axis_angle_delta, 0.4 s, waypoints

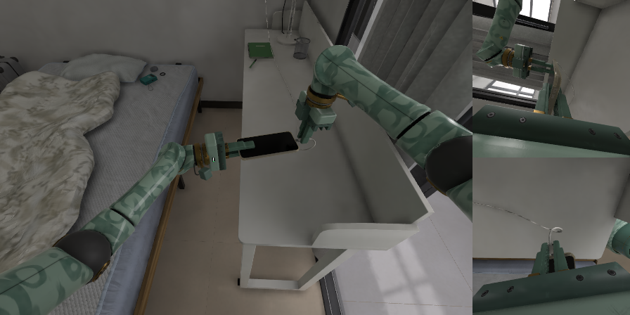R 603 -173 926, -1 7 -100, -97 -25 -1, 10. L 566 -19 915, 23 -97 1, 0 -1 -100, 10. Camera 148 3 1360, 65 3 -76, 4 -100 0

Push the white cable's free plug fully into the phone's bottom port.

right position: -0.2 0.4 0.0; rotation: 0.65 -0.70 0.30 1.4; gripper: 0.0
left position: 0.0 -0.1 0.0; rotation: 0.45 0.55 0.70 0.3; gripper: 0.0
